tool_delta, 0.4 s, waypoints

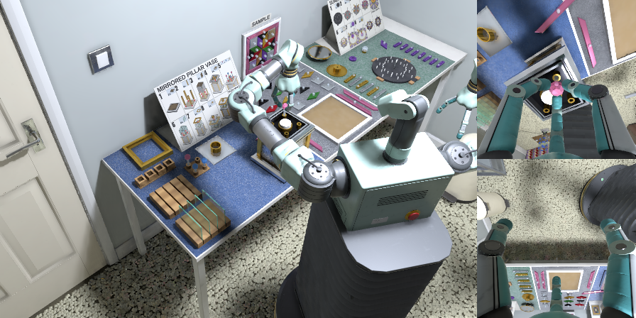R 830 1074 1206, 0 100 0, -98 0 -21, 142, tips 0 -82 147, 71 41 147, -71 41 147. L 192 1096 1320, 0 100 -1, 70 0 71, 22, tips 0 19 147, 17 -9 147, -16 -8 147. Base. Camera 1329, 0 73 68, 100 -1 0

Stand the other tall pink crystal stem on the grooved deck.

R500500500t500500500m500500500 L500500500500500500513t500507500i505497500m494497500 B500500500
